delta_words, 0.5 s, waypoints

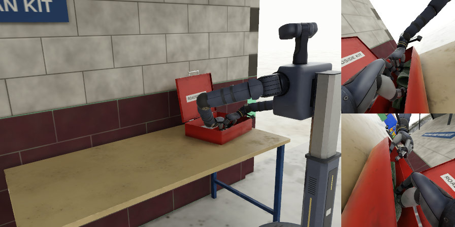R 393 652 1973, -47 88 7, -79 -38 -49, 0, tips 14 41 124, 18 52 126, 7 45 63, -10 43 56, -22 41 51. L 347 613 1846, 36 83 43, -37 55 -75, 24, tips 15 -20 124, 15 -74 125, 7 -44 74, -10 -41 66, -22 -39 59. Base. Camera 697, -1 25 97, 100 4 0

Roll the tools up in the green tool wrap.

R right 1 down 2 tipaway 0t503517493i502481492m500500500r500499500l501499500 L right 8 away 10 tipaway 0 open 1t500500500i499500500m500500500r500500500l500500499 B500500499
